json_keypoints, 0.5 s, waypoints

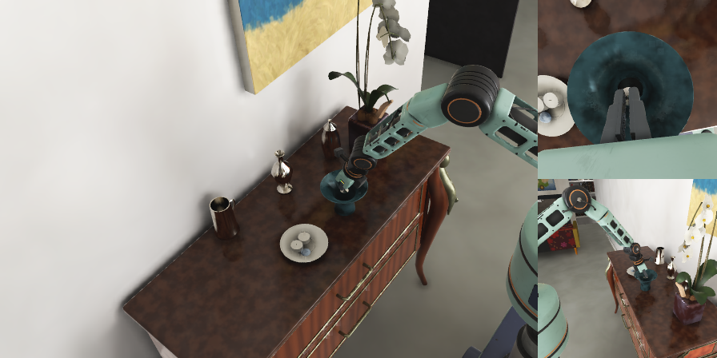R 150 -681 85, -4 -41 -91, -100 9 0, 5. Camera 1085 35 1337, -47 -53 -71, -65 75 -12
{"arm": {"points": [154.6, -632.0, 194.5, 162.7, -682.3, 85.1, 137.6, -680.0, 85.1]}}

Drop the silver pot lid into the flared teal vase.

{"arm": {"points": [154.8, -632.2, 193.8, 170.4, -683.1, 84.4, 130.3, -679.5, 84.4]}}
